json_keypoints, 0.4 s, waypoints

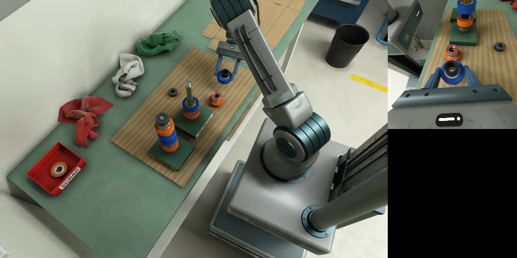R 378 -246 896, -5 77 -64, 100 7 0, 56. Base. Camera 142 404 1693, 26 -42 -87, -89 -44 -6
{"arm": {"points": [384.0, -338.2, 972.1, 340.0, -248.3, 895.8, 416.0, -243.3, 895.8]}, "base": [0.0, 0.0, 0.000]}

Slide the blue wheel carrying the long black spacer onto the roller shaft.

{"arm": {"points": [402.9, -258.9, 1119.5, 363.7, -168.4, 1043.5, 429.6, -164.0, 1043.5]}}
